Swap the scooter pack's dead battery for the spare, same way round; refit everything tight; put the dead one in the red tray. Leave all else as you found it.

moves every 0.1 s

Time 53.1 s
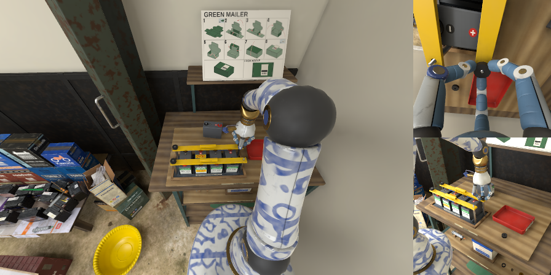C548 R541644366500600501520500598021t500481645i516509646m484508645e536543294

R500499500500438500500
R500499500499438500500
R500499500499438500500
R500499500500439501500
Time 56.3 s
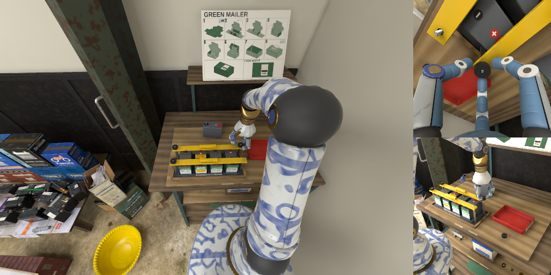C548 R541644366500600500480500598034t500475647i522513647m478513646e538543294

R500499500500562500500
R500500500500562500500
R500500500500561499500
R500500500500561499500e489501500
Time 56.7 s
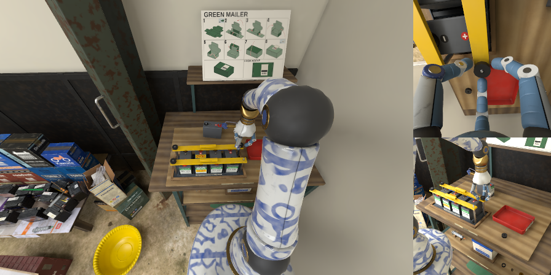C548 R541644366500600500564500577034t500475647i522513647m478513646e535543295

R500500500500562499500
R500500500501562499500
R500499500501562499500
R500499500500561500500
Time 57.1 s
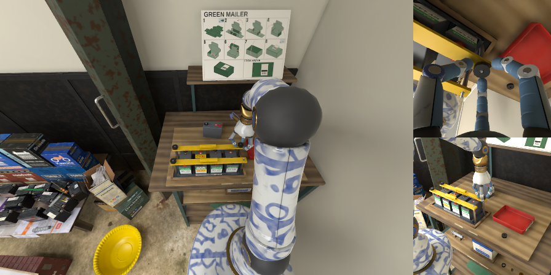C548 R541644366500600500600500498034t500475647i522513647m478513646e531543295

R500500500500561500500
R500500500500562500500
R500500499500562499500
R500500500500562499500
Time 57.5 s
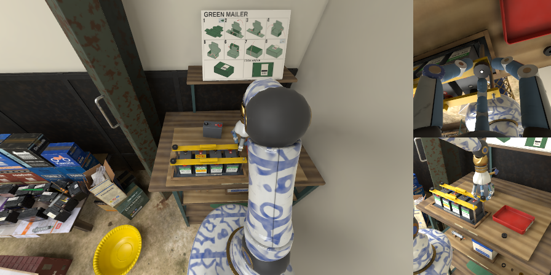C548 R541644366500600500561500421034t500475647i522513647m478513646e528544295

R500500500500558499500
R500500500500537500500
R500500500500515500500
hold
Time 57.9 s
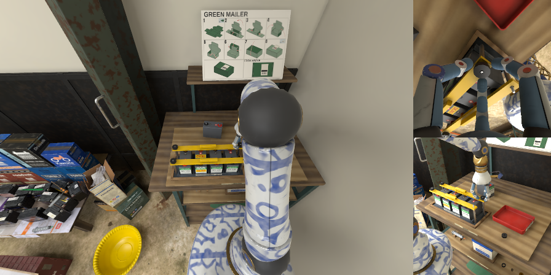C548 R541644366500600500520500402034t500475647i522513647m478513646e525544295

hold
R500499500500498500500t500503500i497498500m502499500
R500499500500497500500t500505500i495497500m504497500
R500500500500496500500t500505500i495497500
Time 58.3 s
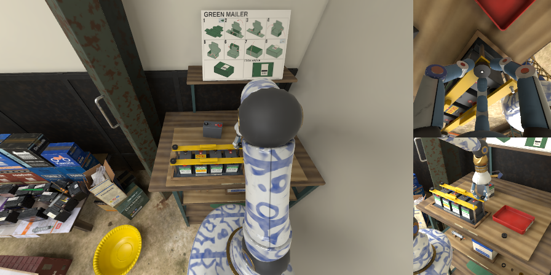C548 R541644366500600500523500403028t500478647i519511647m481511647e525544295

R500500500500492500500t500505500i496498500m504497500
R500500500500473500500t500502499i497498499m502499499
R500500499500452500500t500505497i493496496m507496496
R500500499500441500500t500509495i488492493m512495494
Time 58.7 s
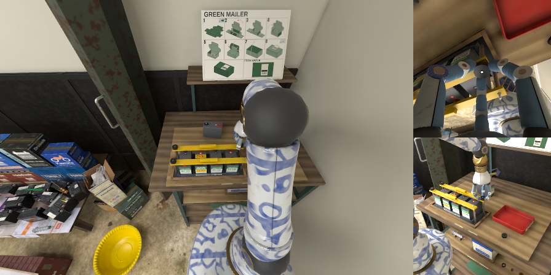C548 R541644366500600500557500418023t500480646i516510647m482509646e527544295

R500499500500439501500t500512495i486491492m515494493
R500499500500438501500t500512495i485490492m516494493
R501499500500438501500t500512495i484490491m516494492
R501499500500439500500i485489491
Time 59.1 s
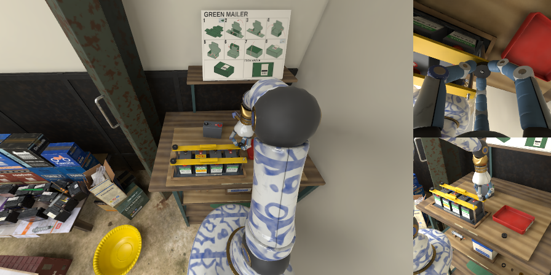C548 R541644366500600500600500503021t500481646i516510646m483508645e531543295

R501499500500438500500
R501499500500438501500t500512494
R501499500500439501500
R500499500500439500500
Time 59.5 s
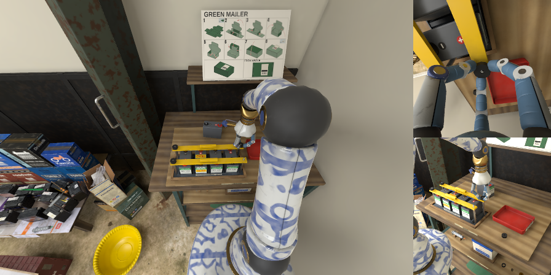C548 R541644366500600501560500580021t500481646i516509646m483508645e534543294

R500499500500438500500
R500499500499438500500m516495492
R500499500499439501500
R500499500500439501500
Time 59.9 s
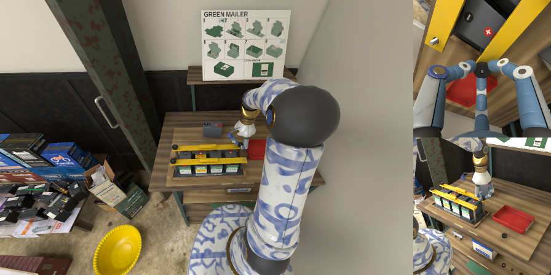C548 R541644366500600500476500597021t500481646i516509646m484508645e537543294

R500499500500438501500
R500499500500438500500
R500499500500438500500
R500499500500439500500
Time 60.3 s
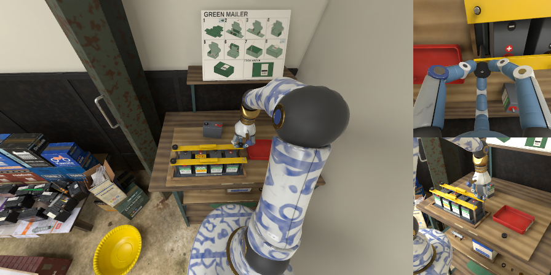C548 R541644366500600500409500542021t500482646i516509646m484508645e540543294

R500499500500438500500i484489490m516496492
R500499500500439500500
R500499500500439500500
R500499500499439500500
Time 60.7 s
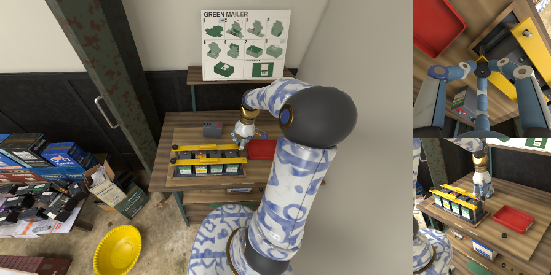C548 R541644366500600500406500466021t500482646i516509646m484509645e543543294

R500499499499438501500
R501499499500438501500
R501499499500442501500
R501499499500463500500
